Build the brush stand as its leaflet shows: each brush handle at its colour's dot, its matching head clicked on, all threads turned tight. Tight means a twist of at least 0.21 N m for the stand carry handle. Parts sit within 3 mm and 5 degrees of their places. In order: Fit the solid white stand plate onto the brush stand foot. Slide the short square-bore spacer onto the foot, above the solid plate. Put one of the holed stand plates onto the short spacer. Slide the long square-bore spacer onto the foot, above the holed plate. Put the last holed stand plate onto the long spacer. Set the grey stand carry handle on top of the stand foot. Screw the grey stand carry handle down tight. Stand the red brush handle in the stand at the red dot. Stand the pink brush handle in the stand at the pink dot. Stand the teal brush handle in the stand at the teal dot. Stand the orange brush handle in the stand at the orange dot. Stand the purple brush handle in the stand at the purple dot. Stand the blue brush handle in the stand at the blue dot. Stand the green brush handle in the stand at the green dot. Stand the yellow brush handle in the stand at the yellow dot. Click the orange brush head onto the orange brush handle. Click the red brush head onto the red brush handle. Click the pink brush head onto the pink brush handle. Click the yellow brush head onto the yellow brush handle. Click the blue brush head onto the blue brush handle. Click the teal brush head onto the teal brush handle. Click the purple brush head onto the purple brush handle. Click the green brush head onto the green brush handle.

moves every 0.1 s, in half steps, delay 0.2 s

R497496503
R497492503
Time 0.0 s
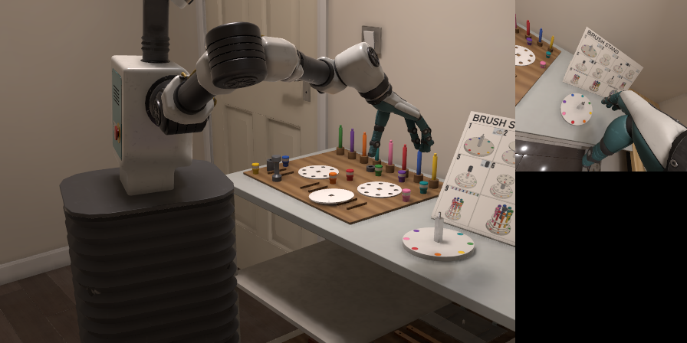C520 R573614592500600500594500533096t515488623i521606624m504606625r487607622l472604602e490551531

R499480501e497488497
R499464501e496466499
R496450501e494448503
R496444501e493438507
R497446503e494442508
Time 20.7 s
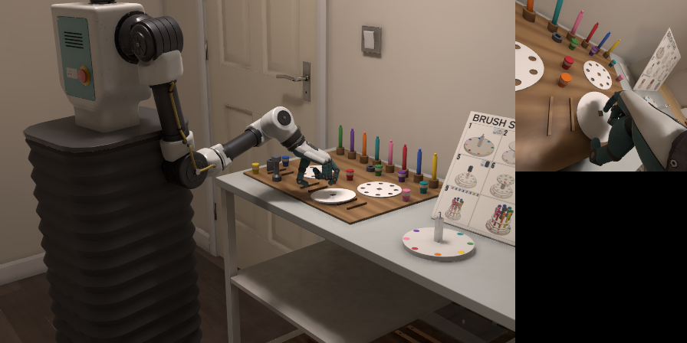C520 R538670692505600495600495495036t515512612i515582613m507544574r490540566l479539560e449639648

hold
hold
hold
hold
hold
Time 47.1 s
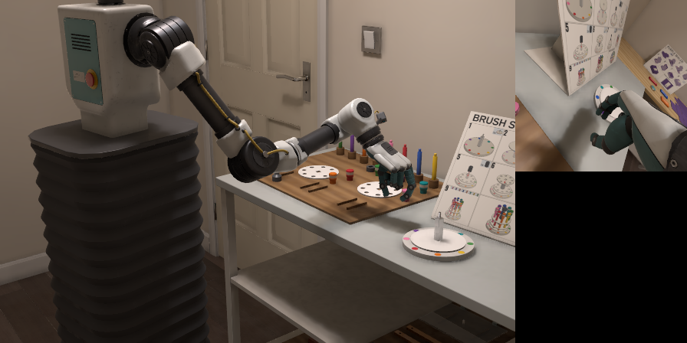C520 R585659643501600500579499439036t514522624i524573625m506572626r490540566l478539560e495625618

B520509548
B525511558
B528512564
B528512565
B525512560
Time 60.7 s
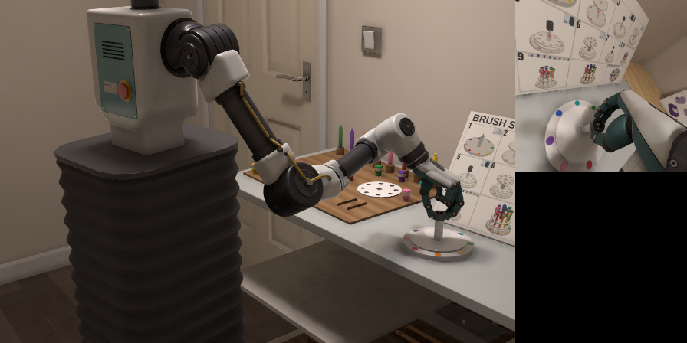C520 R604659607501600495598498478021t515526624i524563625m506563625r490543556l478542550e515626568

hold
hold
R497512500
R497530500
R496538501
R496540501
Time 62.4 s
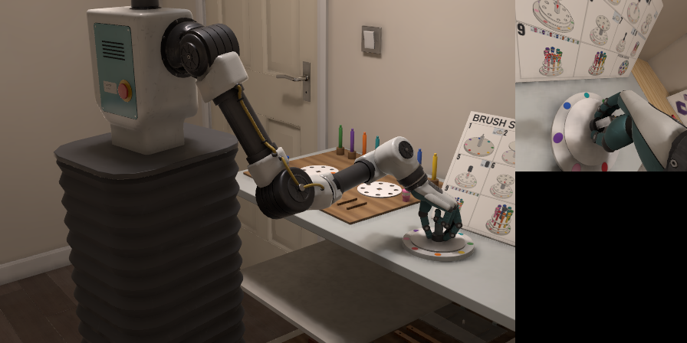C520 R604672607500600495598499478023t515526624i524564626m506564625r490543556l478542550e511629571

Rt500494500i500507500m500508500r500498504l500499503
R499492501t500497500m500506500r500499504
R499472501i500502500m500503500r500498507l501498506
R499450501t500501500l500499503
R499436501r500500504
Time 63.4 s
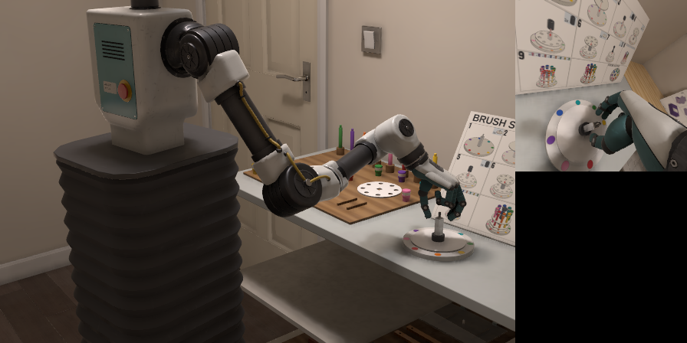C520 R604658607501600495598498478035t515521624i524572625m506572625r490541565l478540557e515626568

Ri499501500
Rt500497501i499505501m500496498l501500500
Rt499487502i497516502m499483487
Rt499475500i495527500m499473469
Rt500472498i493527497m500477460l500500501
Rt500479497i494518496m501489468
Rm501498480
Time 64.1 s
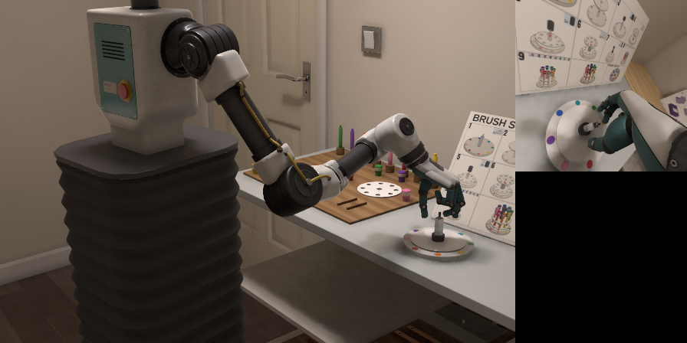C520 R604658607500600495598499478052t515504626i520593627m505549603r490541566l479540559e515626568

Rt500496499
Rm500500495
hold
hold
R497496506t501501501i500498501
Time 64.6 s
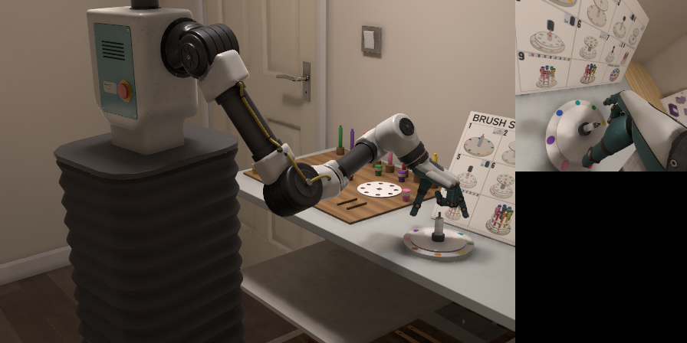C520 R604658607500600495598499478072t515488623i515606624m506543574r490541566l479540560e515626568

R491498528501502501500t500512502i499483500
R484500555
R479502583t500513501i500487496
R474504602t500508500i500493492
R473504606500502500500i500496492
R473504606503502500500t500501497i500496492
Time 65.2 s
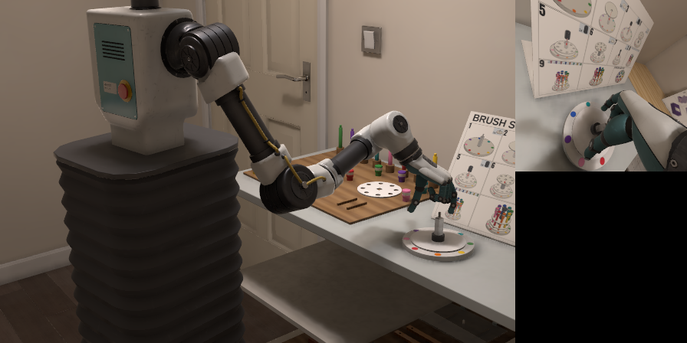C520 R600659621500600496597499477048t515502627i515587622m506543574r490541566l479540560e511631588

R473504606503502500500t500505493i500497495
R472506607t500506490
R473504606501502499500t499504493
R472504605t499504492i500500499
R472504605503502500500t500503501i501496499m500500499l500500499
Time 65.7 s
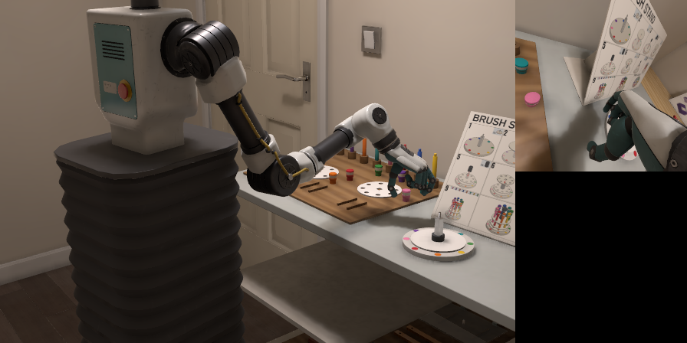C520 R594662651499600497597500476038t515510617i515581613m506543574r490541566l479540560e504629616

R470504606t500500499i500500499m500501500l500499500
R472504607503502500500t500500497i500501500m500500501
R473508603m500500501
R476524589
R480542568501500499500
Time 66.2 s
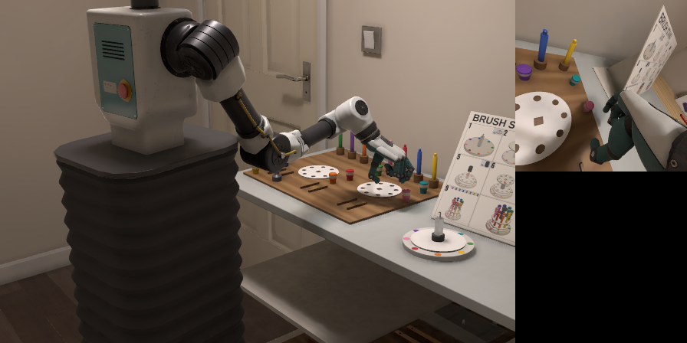C520 R587664680499600499597501474035t515512613i515580612m506544575r490541566l478539560e502619636

R487548538
R494542511503500500500
R497524497
hold
hold
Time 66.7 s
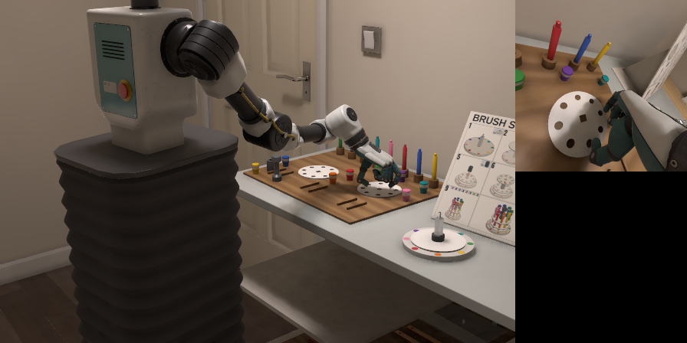C520 R584675692499600500596501474035t515512611i515581612m506544575r490541566l478539560e504613642

hold
hold
hold
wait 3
R497506500
R497512500
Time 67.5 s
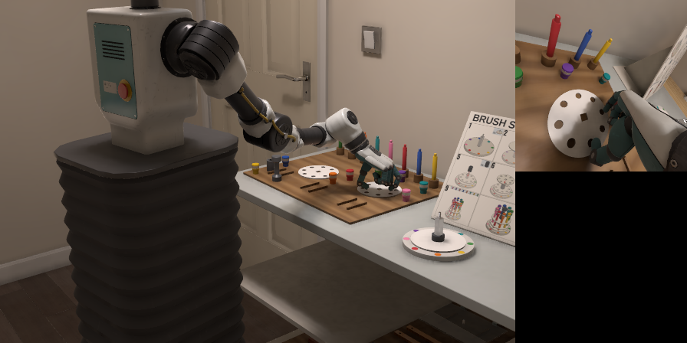C520 R584675692499600500596501474035t515512611i515581612m506544575r490541566l478539560e504614642

R499514499500498497500
R499510499
R496506499
hold
hold
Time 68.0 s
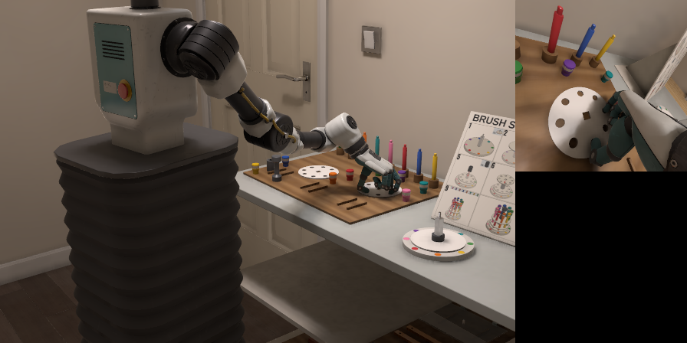C520 R584678692501600500597499474035t515512611i515581612m506544575r490541566l478539560e505614642

R497504500t501505496i501495496
R497506500
hold
R496502499t501504500i501496500m500500499
R496502499t501513498i502486497m500500497r500500498l501501498
Rt502522495i504477493r500500497
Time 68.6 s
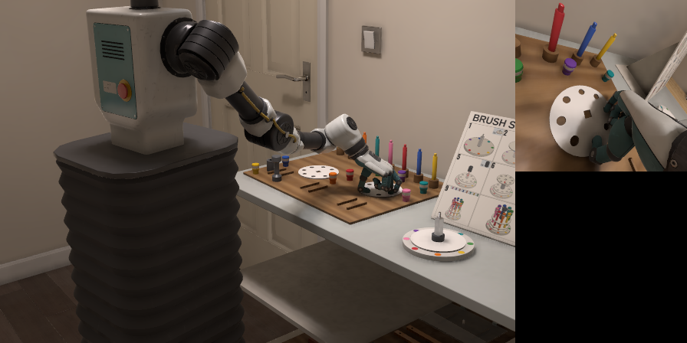C520 R584679692500600500597500475031t516515607i516580609m506544575r490541566l478539560e505613642

Rt502525493i504475490m500500497l501501497
R496502499m500500497r500500497
R496492499m500500497r500500497l500500498
R496482499t501525492m500500497l500500498
R497474500m500500497r500500497l500500498
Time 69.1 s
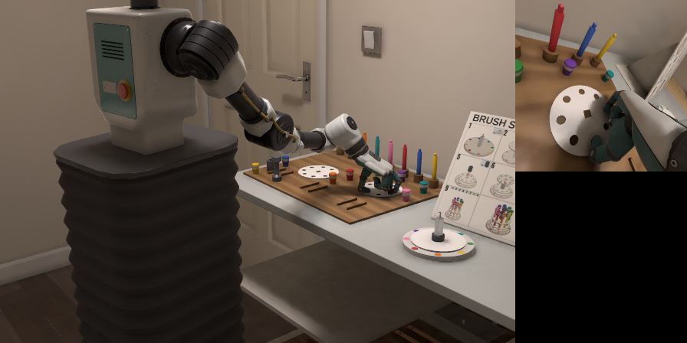C520 R584679692500600500597500475030t516516609i516579609m506544570r490541562l479540557e505613642

R497472500
R497480500m500500497r500501497l500501498
R497490500
R497494500m500500497l500501498
Rm500501498r499501498l500501498
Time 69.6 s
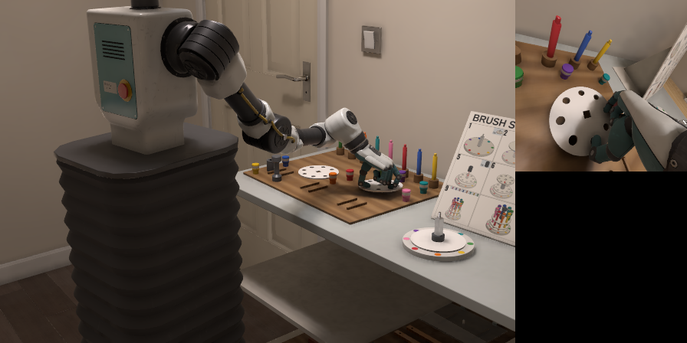C520 R584675692500600500597500475030t516516609i516579609m506544566r490541558l479540553e503614641

R499492499
R499468496
R500444489
R506442458
R513454419501500501500
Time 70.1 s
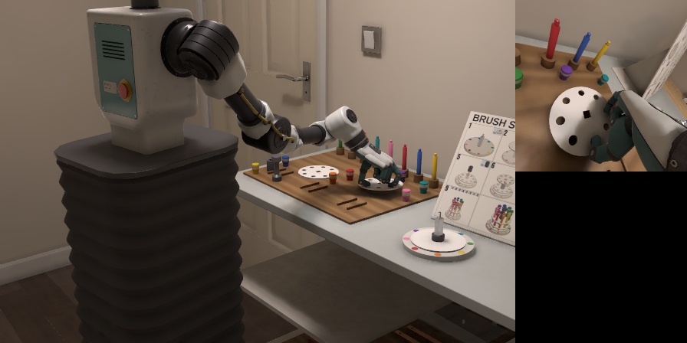C520 R584670692500600500597500474031t516516609i516579609m506545563r490542556l478542551e502616641

R519468400503498500500
R520476395
R519482394503500500500
R519482394
R520480395
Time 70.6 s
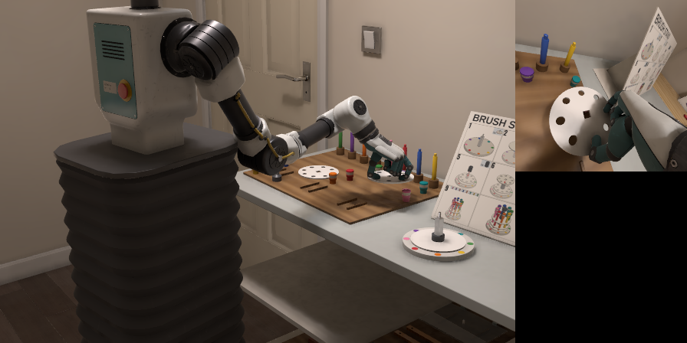C520 R588661668500600502597500475031t516516609i516579609m506545563r490542556l478542551e501628623

R519480394501500499500
R519482394503500500500
R519482394
R520480393503500500500
R520482393
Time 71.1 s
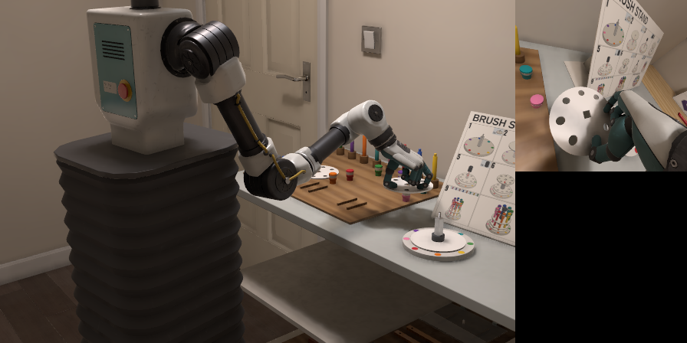C520 R594657639500600504597501475031t516516609i516579609m506545563r490542556l478542551e507633597

R520482393
R519482397503500500500
R519484400t500525490m500500499r500501500
R516490411
R510506442
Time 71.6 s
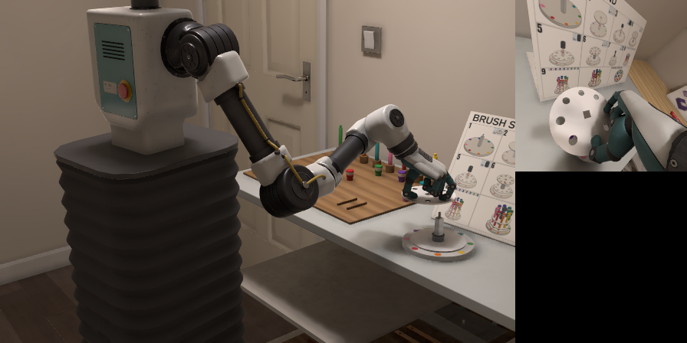C520 R599653610500600507597501476031t516516609i516579609m506545563r490542556l478542551e515622558

R503522475501500501500
R500520494
hold
hold
hold
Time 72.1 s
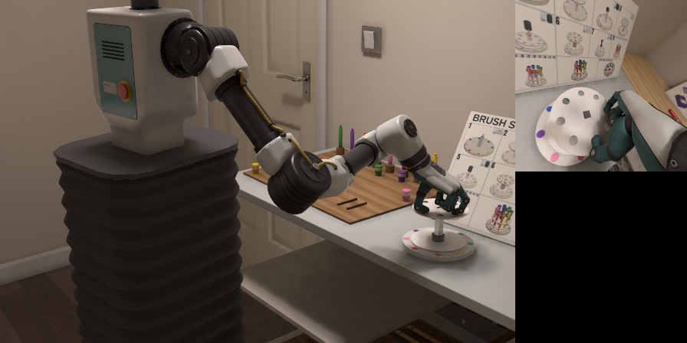C520 R601657599499600508597502476030t515516609i515579609m506545562r490543556l478542551e516615547

hold
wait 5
R497500503501500499500
R496504504503500497500
R497508503503500497500
R499508501
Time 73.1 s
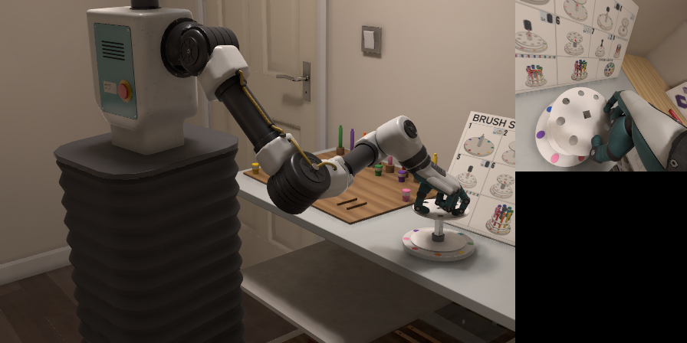C520 R601657599500600508597502476030t515516609i515579609m506545562r490543556l478542551e516615547

R499506501
R499506501
R499506501
R499506501
R499506501
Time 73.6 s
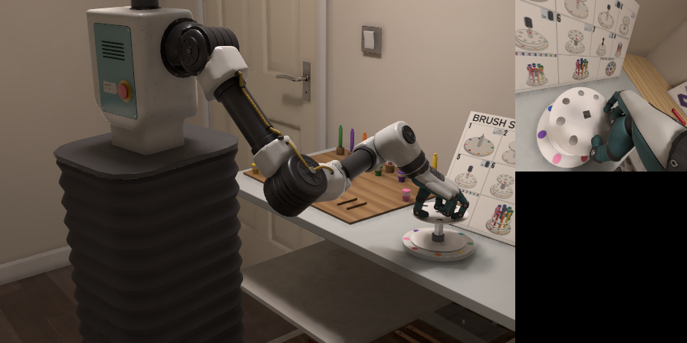C520 R601660599501600509597501476030t515516609i515579609m506545562r490543556l478542551e514617548

R499506501
R499506501
R499506501
R499504501
hold
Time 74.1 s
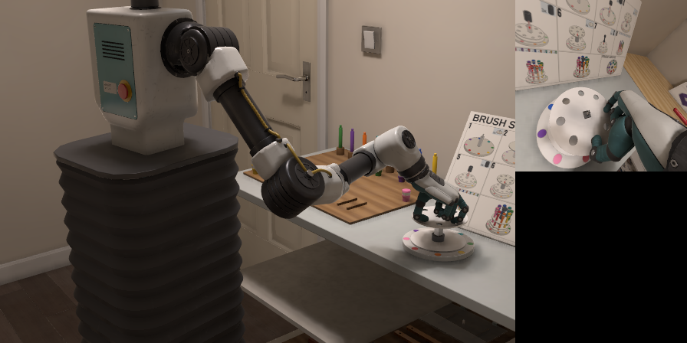C520 R601663599501600509597501476030t515516609i515579609m506545562r490543556l478542551e513618549

R499496501
hold
R499498501
R499508501
R499518501
R499526501
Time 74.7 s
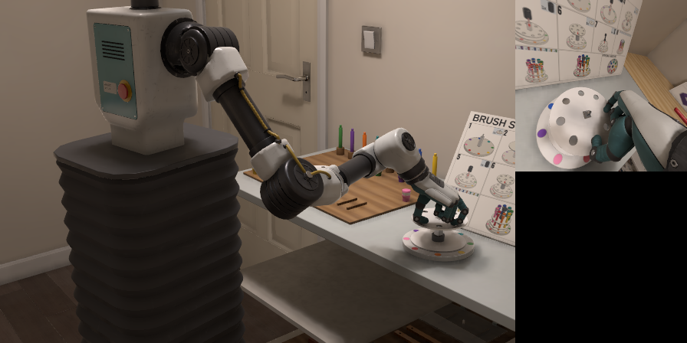C520 R601664599501600509597501476030t515516609i515579609m506545562r490543556l478542551e513619550

R499528501500502500500
R497526500
R496522501
R497512500
R499502501
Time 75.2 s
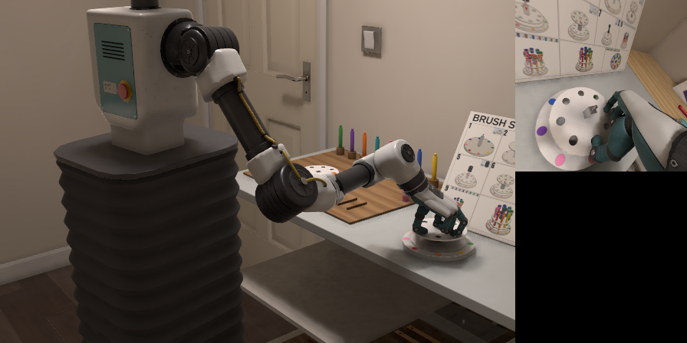C520 R601671599501600509597501475030t515516609i515579610m506545562r490543556l478542551e510623554

hold
hold
Rt500515495i503485496
Rt500501500i500498500
Rt500499502i499501502
Ri499501502
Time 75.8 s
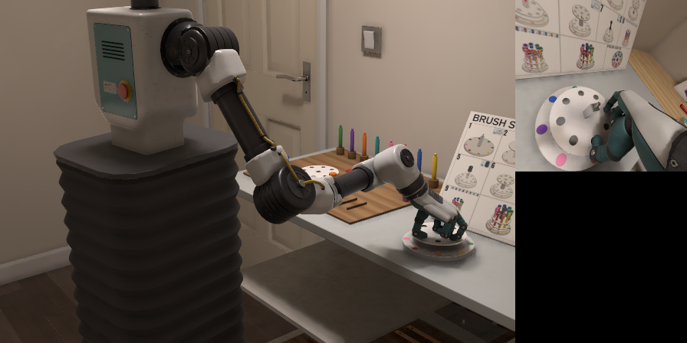C520 R601673599501600509597501475030t515517609i516579610m506545562r490543556l478542551e510623554

Rt499499502
R499496501t500500501
R499486501
R499476501
R499468501t500500499i500501501m500499503r500499502l500499501
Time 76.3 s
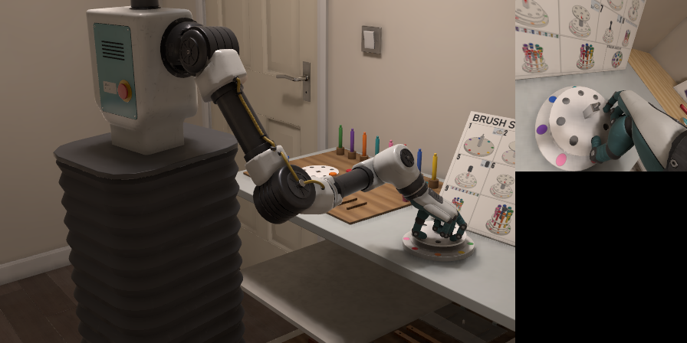C520 R601672599501600509597501475032t515515612i515580612m506545562r490543556l478542551e510623553

R500466500t500498500m500499507r500497503l500500503
R499476501t500497500m500498507r500498506l500499503
Rm500499507r500499504l501497504
Rt500498500m500500505r500500503l501498505
Rm500501504r500500502
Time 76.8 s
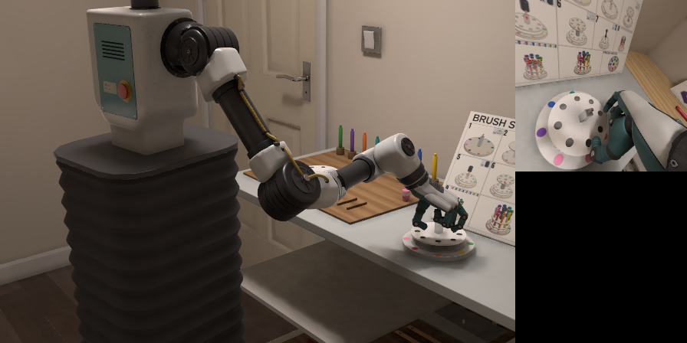C520 R601666599501600509597501475033t515514612i515581613m506543569r490540561l478541554e512620551

Rr500500502l500500501
R499496501t500498503i500503504m500500505r500500502
Rt502491509i502511510m499504522r500500502
Rt501483511i503519511m499525542r500500502l501500500
Rt498481508i507519507m500549544r500500502l501500501
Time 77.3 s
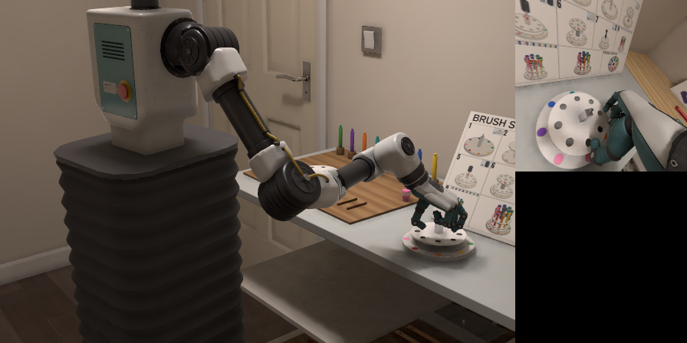C520 R601666599501600509597501475040t516509615i515586618m506543581r490540564l478539558e512620551

Rt500486503i506509502m501557528l501500502
Rt500492500i505504500m501540509
Rt500496500m501519501
hold
Rm500502500
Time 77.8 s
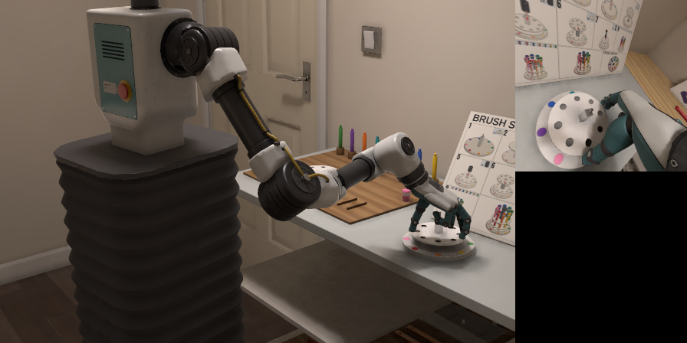C520 R601666599501600509597501475096t516489623i523605624m506604626r490540566l479539559e512620551

R499492501t500510501i500495501m500495499
R500470503t500518502i500488501m500489500
R500444508500502500500i500487500m500489499
R501430530499506501500t500513500i501489500m500488500
R504430558496512501500t500512500i501489500m500488500
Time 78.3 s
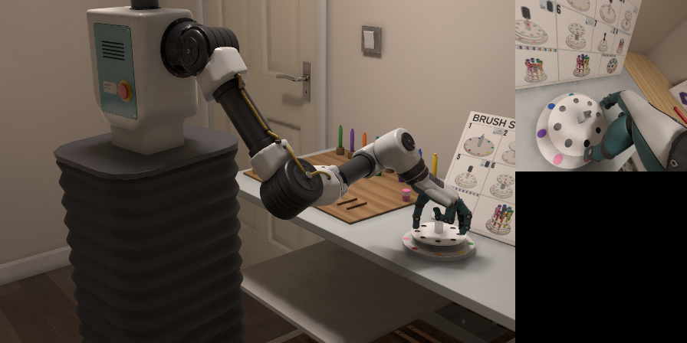C520 R601660600501600509597501474077t515503625i523594626m506596625r490540566l479539559e514617549

R506458582494516500500t500513500i500487500m500488500
R507490595494518500500t500506500i500488500m500488500
R503526574494514500500t500503500i500495500m500489500
R501548541t500502500i500495500m500495500
R499538513m500496500
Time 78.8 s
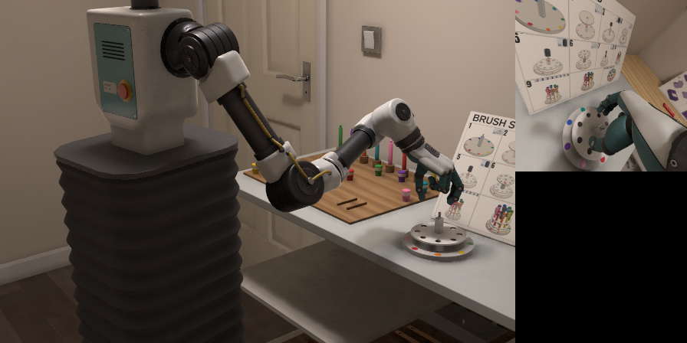C520 R603653619502600505592500462047t515516625i524578625m506578625r490540566l479539559e515629582

R497512500500500500500i500498500m500499500
Rt501512498i499494499m500493499r500500498l500501499
Rt500504500i500497500m500498500r500500499l500501500
Rt500499500i500501500m500501500r500500501
Rr500500501l500500501 B501504504
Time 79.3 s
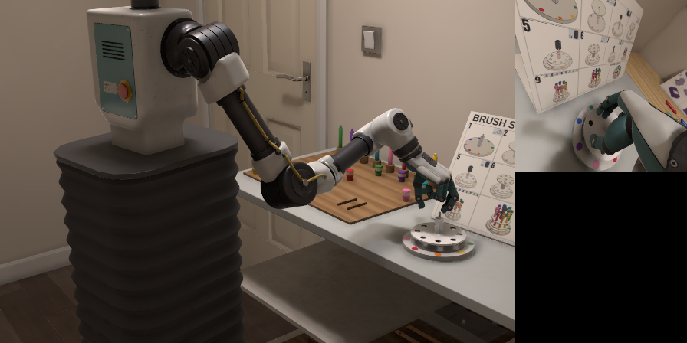C520 R603659620501600504592500461032t516524624i523571625m506571625r490540565l479539559e514630584

Ri500502500 B502513512
B504525522
B506535531
R493494510 B507544539
B508552546
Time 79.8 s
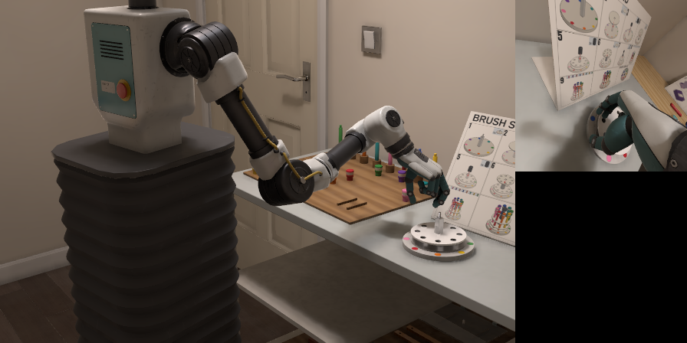C520 R597659638501600505594501467040t515519624i524574625m506575625r490540566l479539560e510630597

B508557551
B509562555
B509565558
B509565559
B508563557
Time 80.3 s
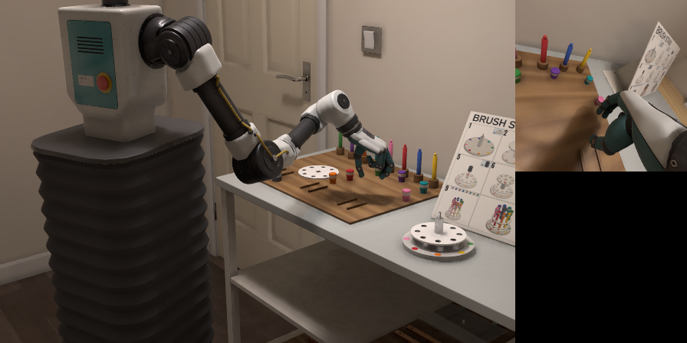C520 R570659694500600505599501486040t515519624i524574625m506575625r490540566l479539560e492630637

B508561555
B508557551
B507550544
B506542537
B505533530
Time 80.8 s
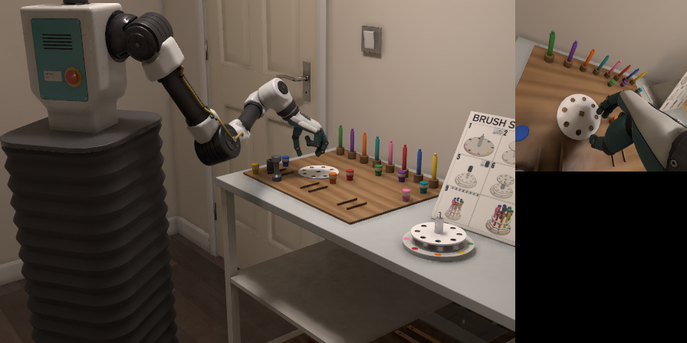C520 R530659744499600504600500507040t515519624i524574625m506575625r490540566l479539560e467630671

B504523522
B503512512
hold
hold
hold
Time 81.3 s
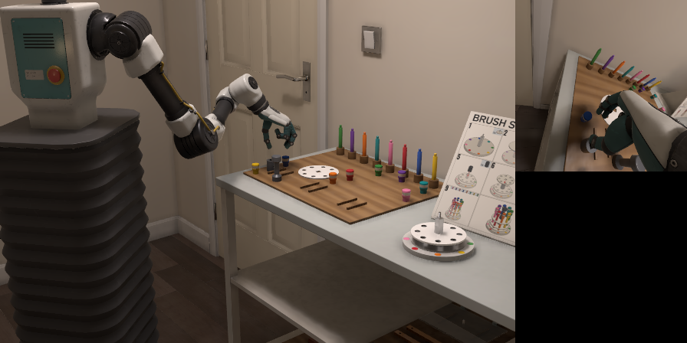C520 R515659759499600504599500514040t515519624i524574625m506575625r490540566l479539560e457630682

hold
hold
hold
hold
hold
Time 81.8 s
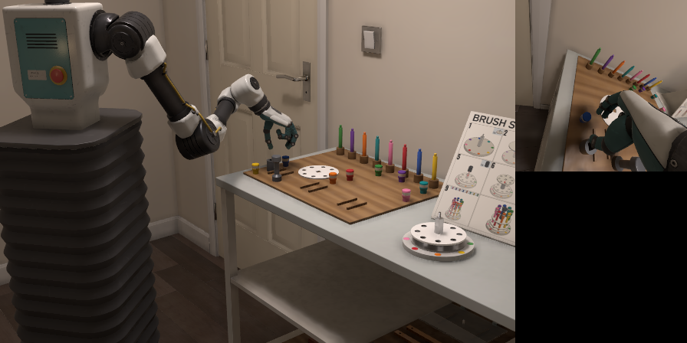C520 R515659759499600505599500514040t515519624i524574625m506575625r490540566l479539560e456630682

hold
R489502491499506499500
R477506483497512497500
R469512477494516497500
R468514476494518497500
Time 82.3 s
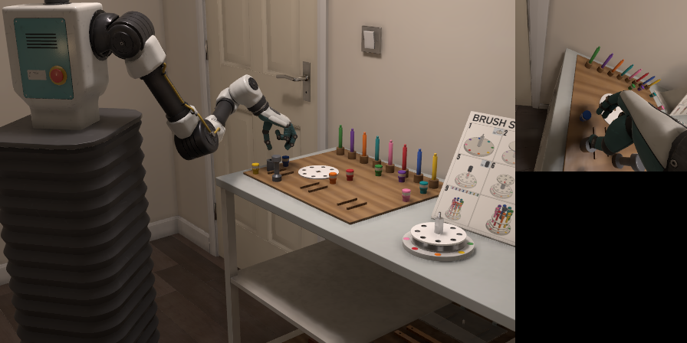C520 R514660757500600504600500509040t515519624i524574625m506575625r490540566l479539560e454631682

R475516483496512499500
R487516490499506499500
R494512494499504499500
hold
hold
